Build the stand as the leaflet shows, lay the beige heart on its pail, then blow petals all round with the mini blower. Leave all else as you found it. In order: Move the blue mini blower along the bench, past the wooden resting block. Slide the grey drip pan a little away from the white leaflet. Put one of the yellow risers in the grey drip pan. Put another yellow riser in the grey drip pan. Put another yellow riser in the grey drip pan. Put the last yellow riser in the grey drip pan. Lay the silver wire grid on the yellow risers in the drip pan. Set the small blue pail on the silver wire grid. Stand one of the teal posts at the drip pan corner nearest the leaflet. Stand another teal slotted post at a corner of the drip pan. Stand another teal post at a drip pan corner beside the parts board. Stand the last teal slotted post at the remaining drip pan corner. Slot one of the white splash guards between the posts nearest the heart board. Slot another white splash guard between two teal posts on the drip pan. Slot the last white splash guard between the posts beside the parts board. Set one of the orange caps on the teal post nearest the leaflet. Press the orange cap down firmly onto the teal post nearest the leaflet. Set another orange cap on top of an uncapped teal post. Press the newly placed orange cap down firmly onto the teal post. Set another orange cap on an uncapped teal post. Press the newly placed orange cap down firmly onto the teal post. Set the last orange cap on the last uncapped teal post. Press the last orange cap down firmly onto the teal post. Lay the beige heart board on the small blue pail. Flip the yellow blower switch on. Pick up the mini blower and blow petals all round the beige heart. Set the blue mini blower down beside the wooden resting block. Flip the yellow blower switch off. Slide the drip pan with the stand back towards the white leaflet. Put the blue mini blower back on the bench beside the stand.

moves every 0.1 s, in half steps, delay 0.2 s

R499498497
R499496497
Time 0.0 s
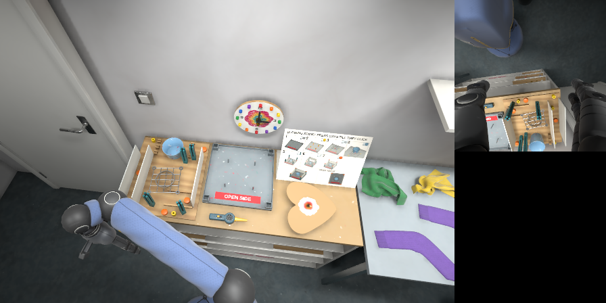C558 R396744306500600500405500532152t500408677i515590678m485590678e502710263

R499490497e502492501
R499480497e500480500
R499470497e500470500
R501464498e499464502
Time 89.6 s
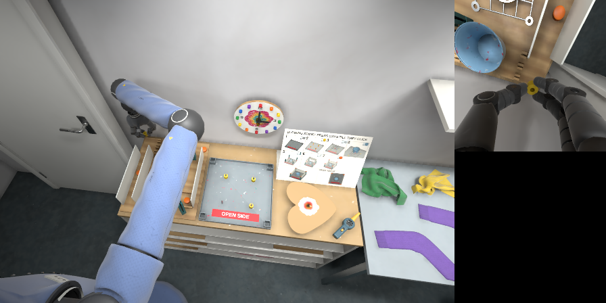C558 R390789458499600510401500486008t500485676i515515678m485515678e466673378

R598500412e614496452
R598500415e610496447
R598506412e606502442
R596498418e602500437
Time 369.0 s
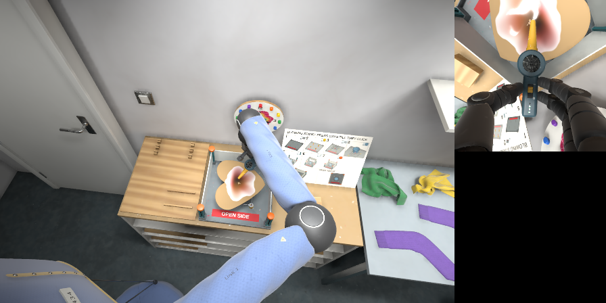C558 R534772408523596517442499581023t500477676i515522678m485523677e546661294

R511522495500512500500
R498514496501504498500
R495500497
R492494497
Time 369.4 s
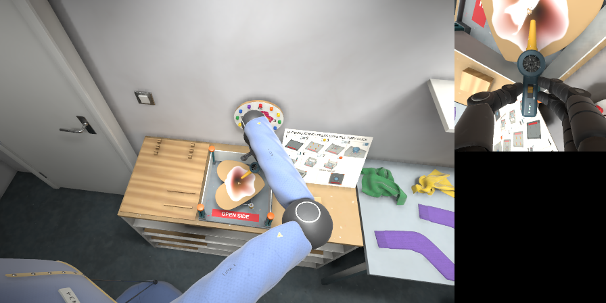C558 R540777406525596512458500591023t500477676i515522678m485523677e544661296

R492496497
R492498497
R492496497
R492496497
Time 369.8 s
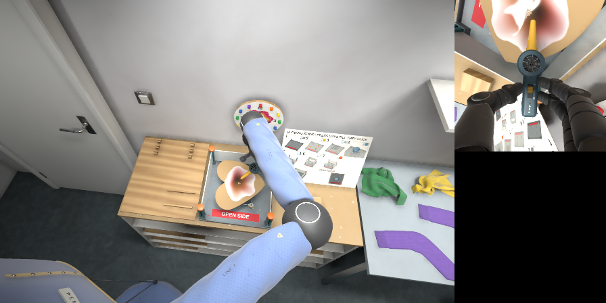C558 R540777406526596512459500591023t500477676i515522678m485523677e544662296

R492496497
R492496497
R492496497
R492496497
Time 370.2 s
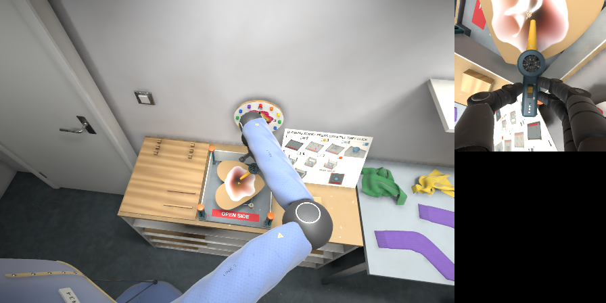C558 R539777405526596512459500591023t500477676i515522678m485523677e545662296

R492496497
R494496498
R494496498
R492496497
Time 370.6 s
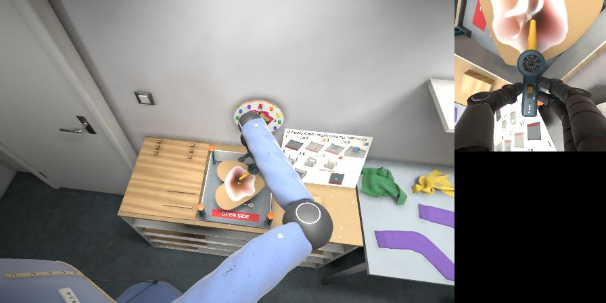C558 R538777405526596512458500591023t500477676i515522678m485523677e545662296

R492496497
R492496497e497498505
R492496497e494488508
R492496497e493484510
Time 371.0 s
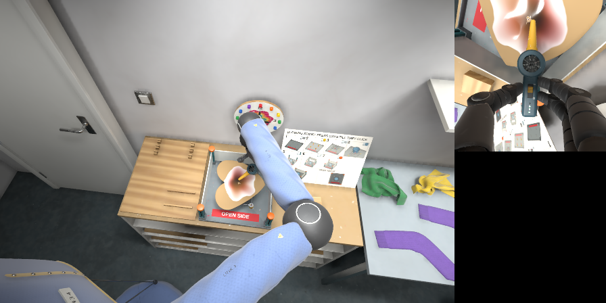C558 R537777404526596512459500591023t500477676i515522678m485523677e545662296

R493496495e495490507
R494494498e497494505
R493498495
R492496497
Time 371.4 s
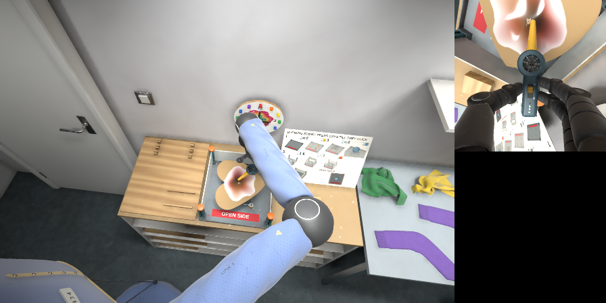C558 R536777404526596512458500591023t500477676i515522678m485523677e544658297

R494496498
R494496498
R492496497
R492496497
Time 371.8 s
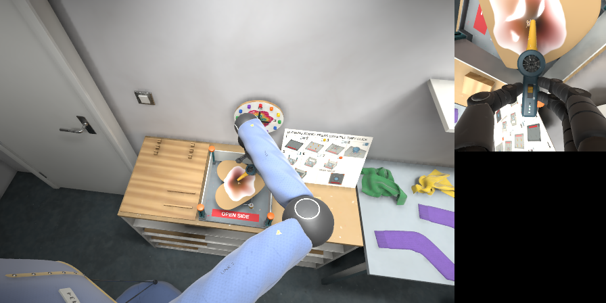C558 R535777404526596512459500591023t500477676i515522678m485523677e544658297

R492496497
R492496497
R492496497
R492498497
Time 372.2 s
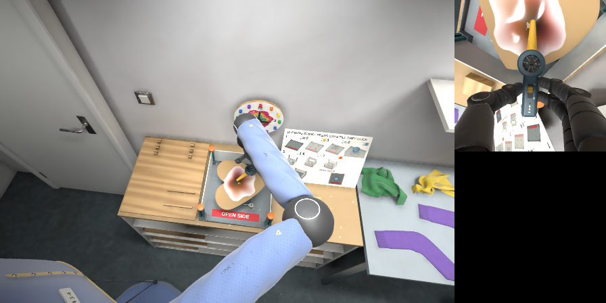C558 R534777403526596512459500591023t500477676i515522678m485523677e544658297

R493498495
R493496495
hold
R494496498
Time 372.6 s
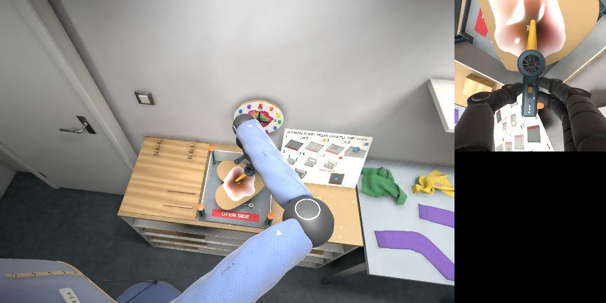C558 R533777403526596512458500591023t500477676i515522678m485523677e544658296

R492496497
R492496497
R492496497
R492496497
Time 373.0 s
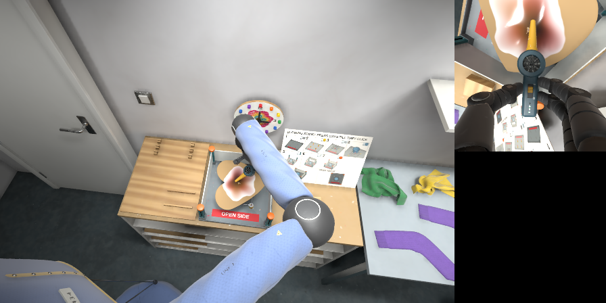C558 R532777402526596512458500591023t500477676i515522678m485523677e544658296

Rt500532484m500478491
hold
R496496499
hold
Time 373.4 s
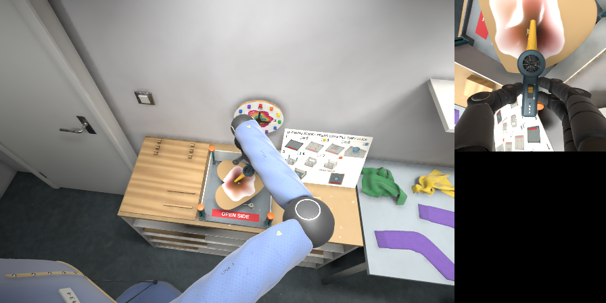C558 R532777402526596512459499591023t500477676i515522678m485523677e544658296

hold
hold
hold
R495496497
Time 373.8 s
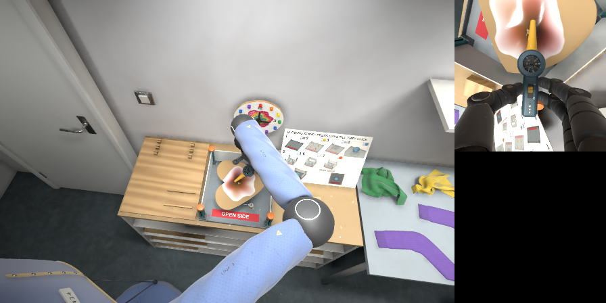C558 R532777402526596512459500591023t500477676i515522678m485523677e544658296

hold
R492496497
R492498497
R492498497
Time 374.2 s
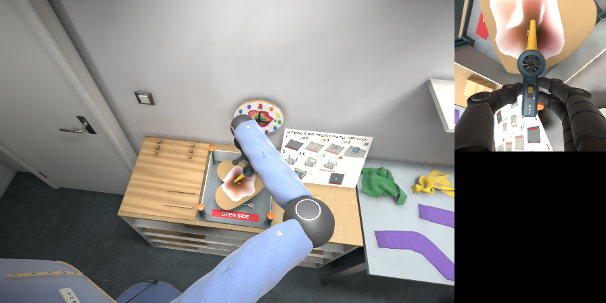C558 R531777402526596512459500591023t500477676i515522678m485523677e544658296

R492496497
hold
R494496498
R492496497
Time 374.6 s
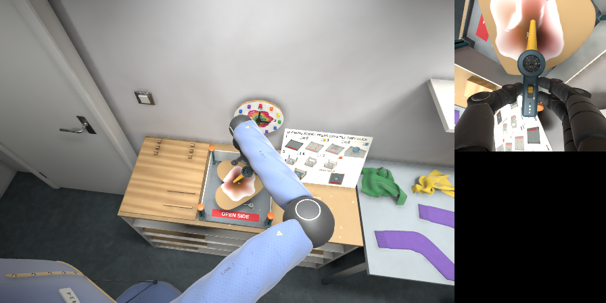C558 R530777401526596512458500591023t500477676i515522678m485523677e544658296

R492496497
R493496495
R493496495
R492496497
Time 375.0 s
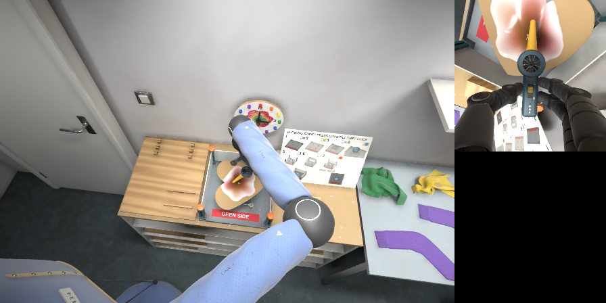C558 R529777401526596512458500591023t500477676i515522678m485523677e544658296

hold
R492498497
R492498497
R492496497
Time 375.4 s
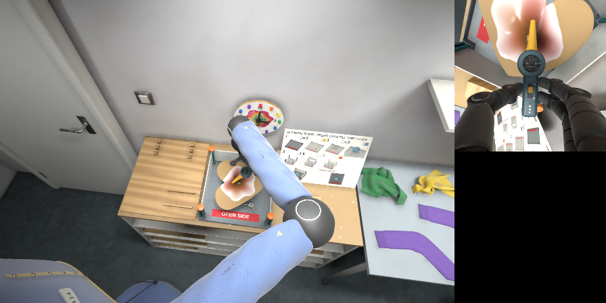C558 R529777400526596512459499591023t500477676i515522678m485523677e544658296

R492496497
R492496497
R492496497
R492496497
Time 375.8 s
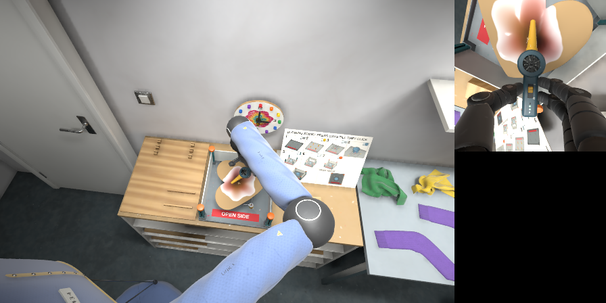C558 R528777400526596512458500591023t500477676i515522678m485523677e544658296

hold
R494496498
R492496497
R492496497
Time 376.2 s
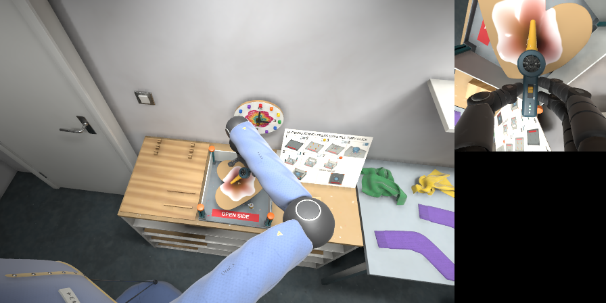C558 R527777399526596512458500591023t500477676i515522678m485523677e544658296

R492496497
R492496497
R492496497
hold
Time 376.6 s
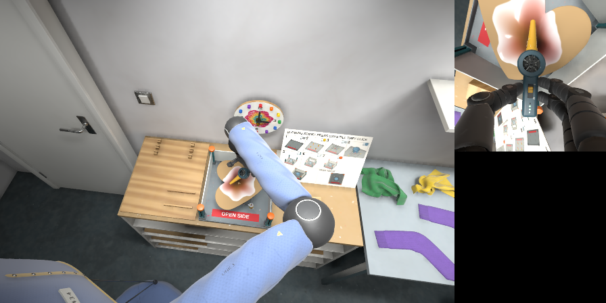C558 R526777399526596512458500591023t500477676i515522678m485523677e544658296

R492496497
Re495494507
R492496497e493484510
R492496497e494478505
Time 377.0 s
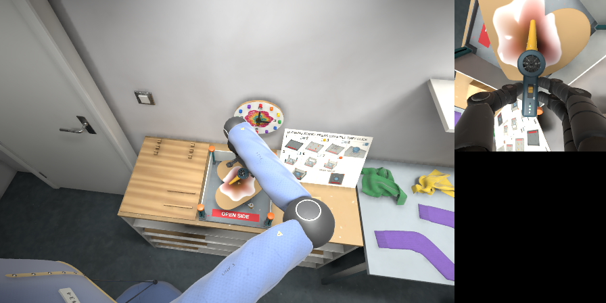C558 R525777398526596512459500591023t500477676i515522678m485523677e544658296

R492496497e494482505
R493498495
R494492498
R492496497
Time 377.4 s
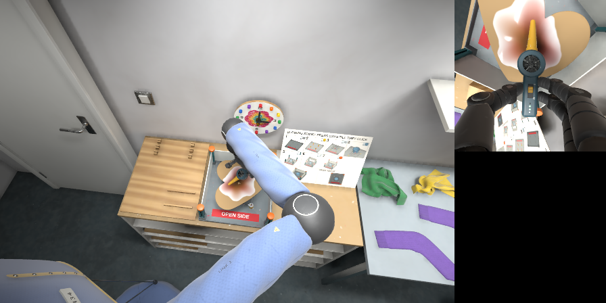C558 R524777398526596512458499591023t500477676i515522678m485523677e543653297

hold
R492498497
R492496497
R492496497
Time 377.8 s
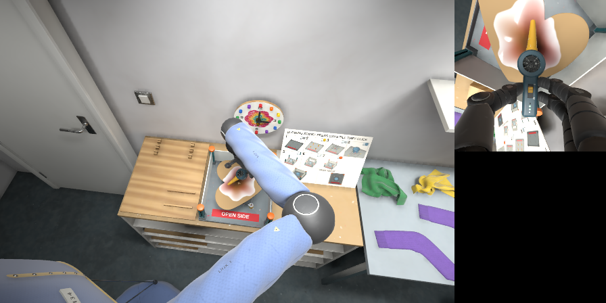C558 R523777398526596512459499591023t500477676i515522678m485523677e543653297

R492496497
hold
R494496498
R492496497
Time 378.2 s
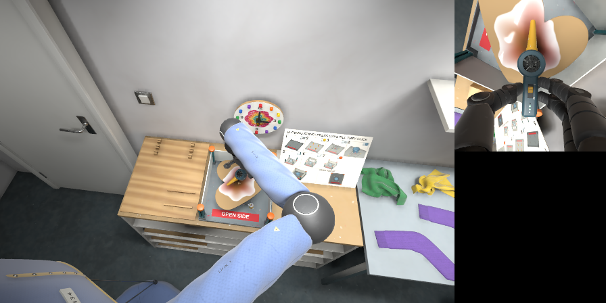C558 R522777397526596512458500591023t500477676i515522678m485523677e543653297

R492496497
R493496495
R493496495
R494496498
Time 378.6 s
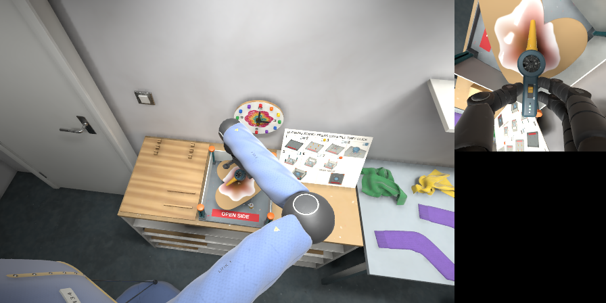C558 R521777397526596512458500591023t500477676i515522678m485523677e543653297

R494496498
R492498497
R492498497
R492496497
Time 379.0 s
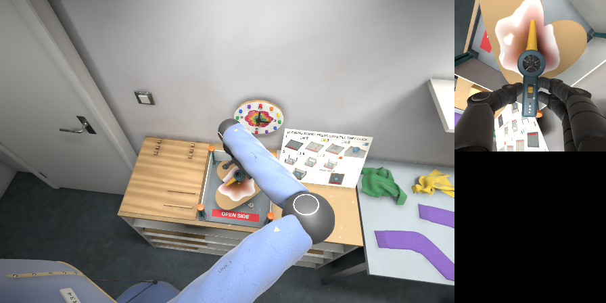C558 R521777396526596512459500591023t500477676i515522678m485523677e543653297

R492496497
R494496498
hold
hold
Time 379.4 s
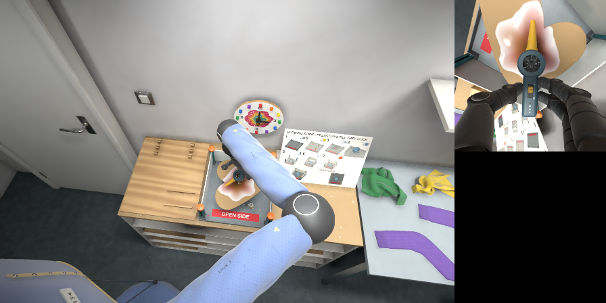C558 R520777396526596512458500591023t500477676i515522678m485523677e543653297

hold
R509490494500512500500
R522480489500526500500e499494502
R540472481500542500500e490468510
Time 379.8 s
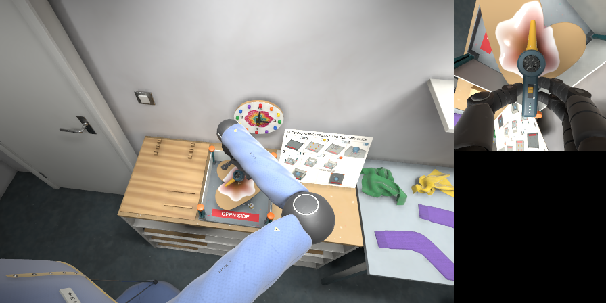C558 R520777396526596512459500591023t500477676i515522678m485523677e543653297

R549468475500554500500e484446513
R548472465500562500500e488456506
R544478458498564499500e491472506
R535492446498566499500e493476503
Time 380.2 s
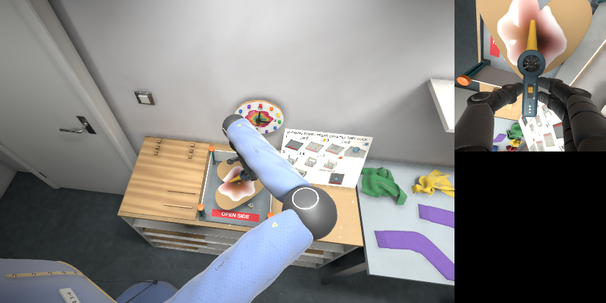C558 R529772391528596503493499600023t500477676i515522678m485523677e542645298

R524506437500564500500e496476499
R516512438500558500500e504492491
R509514445497548501500e510514490
R503522463497530501500
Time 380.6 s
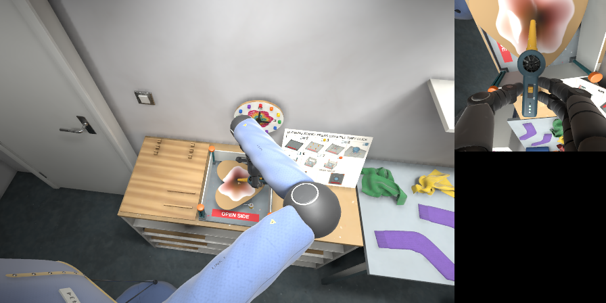C558 R537772379526596489541499591023t500477676i515522678m485523677e541638297

R499522487500512500500
R494514498500504500500
hold
R492496502
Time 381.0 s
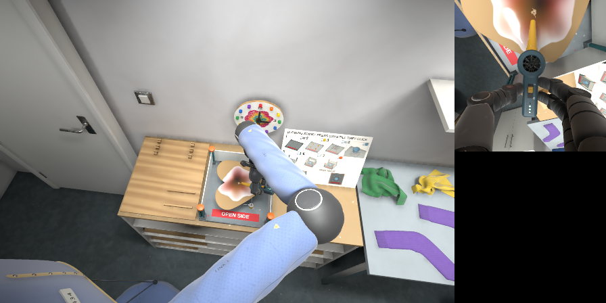C558 R538777372523596484558500582023t500477676i515522678m485523677e543641295

R492496502
R493496503
R493496503
hold
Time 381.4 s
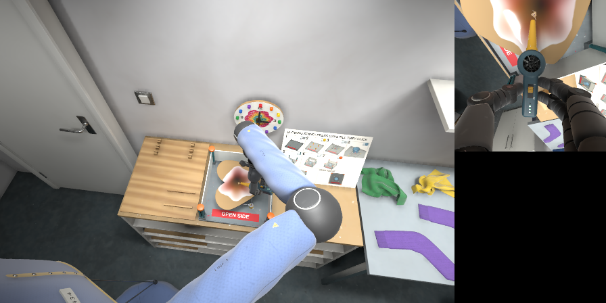C558 R537777373523596484558500581023t500477676i515522678m485523677e543642296

R494496501
R493496503
R493496503
R494496501
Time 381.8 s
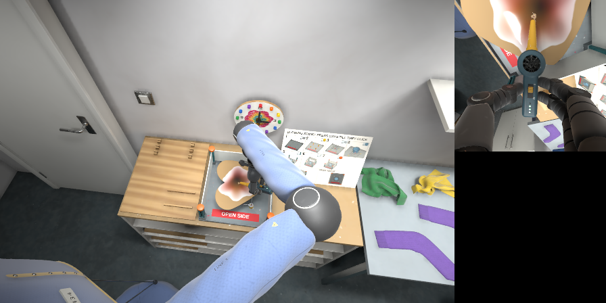C558 R537777373523596484558500581023t500477676i515522678m485523677e542642296

R493496500
R492496502
R493496503
R494496501
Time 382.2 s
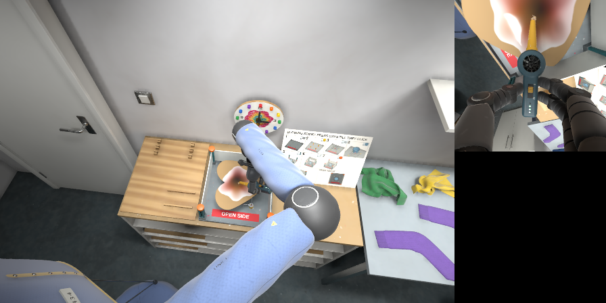C558 R536777374523596484558500582023t500477676i515522678m485523677e542642297

R494496501
R493496503
R493496503
R493496500
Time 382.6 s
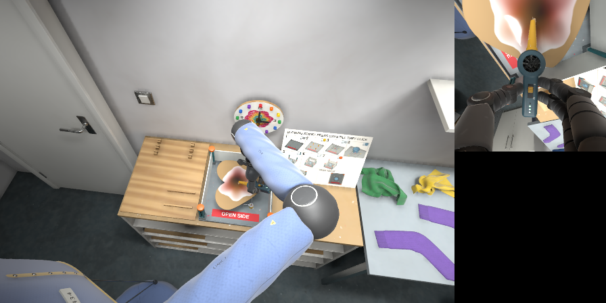C558 R535777374523596484558500582023t500477676i515522678m485523677e541642297

R493496500
R493496503
R493496503
R493498503
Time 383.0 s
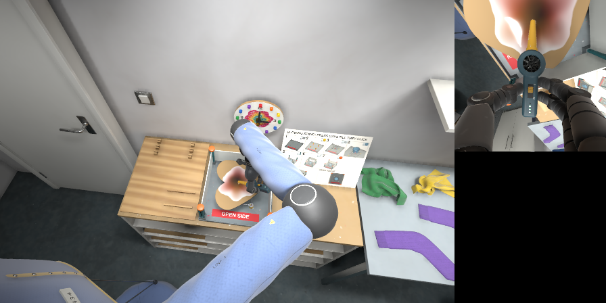C558 R534777375523596484558500581023t500477676i515522678m485523677e541642298

hold
R494496501
R492496502
R492496502
